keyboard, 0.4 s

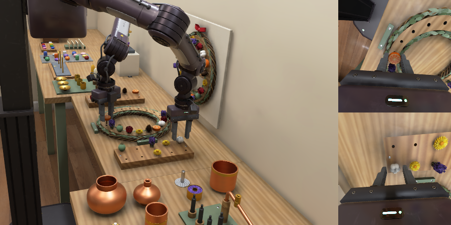R 86 607 1188, 0 100 0, -92 0 -40, 42. L -208 603 1304, 1 100 -1, 67 0 75, 31. Base. Camera 664, 3 40 92, 100 -7 0

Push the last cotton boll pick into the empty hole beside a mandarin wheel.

R> a1 f12 x40 L> f8 e6 x31
